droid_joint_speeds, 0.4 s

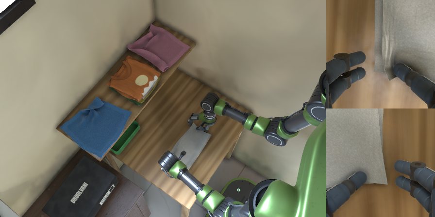R joints -3 6 81 12 -99 -5, 533 -140 829, 45 26 -85, 88 0 47, 36, tips 0 -27 145, 12 26 146, -12 27 146. L joints -9 5 81 13 -97 1, 529 100 828, 46 -26 -85, -88 0 -48, 35, tips 0 25 144, 12 -28 146, -12 -27 146. Torso joints 738. Base. Camera 204 497 2493, 29 -34 -90, -81 -58 -4

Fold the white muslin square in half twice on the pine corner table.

[0.00, 0.03, -0.01, 0.00, -0.02, 0.00, 0.66, 0.000, -0.004, 0.000, 0.000, -0.002, 0.000, 0.000, -0.003, 0.002, 0.00, 0.05, -0.03, 0.00, -0.03, 0.00, 0.64, 0.000, 0.011, 0.001, 0.000, 0.003, 0.000, 0.000, 0.004, 0.000, 0.000, 0.000, 0.000, 0.000]
